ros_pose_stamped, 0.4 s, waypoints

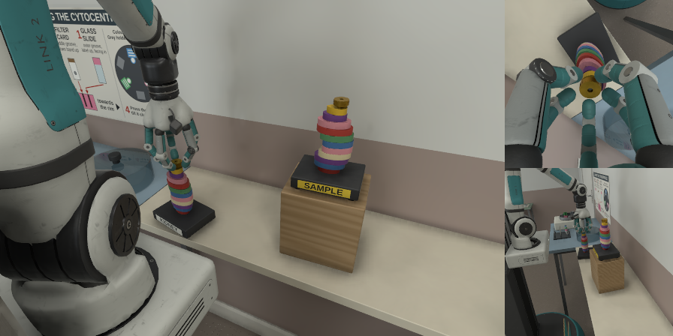R 391 145 183, 0 0 -100, 9 100 0, 34, tips 0 -25 146, 24 -8 146, 15 20 146, -15 20 146, -24 -8 147. Camera -78 -296 523, 76 40 -51, 45 -89 -3
pose: {position: {x: 0.3907, y: 0.1454, z: 0.1828}, orientation: {x: 0.045, y: 0.999, z: -0.001, w: 0.000}}
gripper: {position: 0.0341}
thumb: {thumb_x: 0.0000, thumb_y: -0.0252, thumb_z: 0.1461}
index: {index_x: 0.0235, index_y: -0.0076, index_z: 0.1464}
middle: {middle_x: 0.0149, middle_y: 0.0198, middle_z: 0.1465}
ring: {ring_x: -0.0148, ring_y: 0.0203, ring_z: 0.1464}
little: {little_x: -0.0238, little_y: -0.0081, little_z: 0.1465}

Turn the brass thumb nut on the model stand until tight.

pose: {position: {x: 0.3908, y: 0.1456, z: 0.1825}, orientation: {x: -0.372, y: 0.928, z: -0.002, w: 0.000}}
gripper: {position: 0.0344}
thumb: {thumb_x: 0.0000, thumb_y: -0.0253, thumb_z: 0.1461}
index: {index_x: 0.0239, index_y: -0.0082, index_z: 0.1458}
middle: {middle_x: 0.0151, middle_y: 0.0202, middle_z: 0.1465}
ring: {ring_x: -0.0154, ring_y: 0.0208, ring_z: 0.1464}
little: {little_x: -0.0237, little_y: -0.0080, little_z: 0.1466}
